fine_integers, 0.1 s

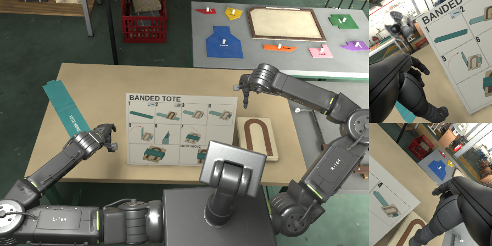R 513 -160 326, 0 0 -100, 100 0 0, 60, tips 13 -11 103, 13 88 104, 5 37 62, -8 34 56, -18 33 50. L 441 304 175, 15 -27 -95, -98 4 -17, 46, tips 13 1 102, 13 -79 103, 5 -37 62, -8 -33 56, -18 -33 50. Base. Camera -251 161 1157, 61 -10 -79, -8 -99 6
51341,-15981,32561,22208,22207,-89,6019,1274,-1062,10321,1279,8758,10432,499,3677,6211,-833,3351,5552,-1770,3314,4985,44143,30350,17533,20726,-22085,4730,4602,1268,60,10180,1252,-7922,10285,505,-3683,6205,-829,-3349,5562,-1778,-3275,5011,0,0,0

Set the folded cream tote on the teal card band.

51089,-16418,32607,22220,22221,-24,5997,1252,-1034,10329,1311,8902,10422,497,3676,6200,-849,3334,5522,-1747,3323,4979,43932,29970,17761,20749,-22135,4717,4609,1273,71,10179,1262,-7928,10304,506,-3684,6215,-805,-3335,5542,-1758,-3274,5014,-569,-4561,-46
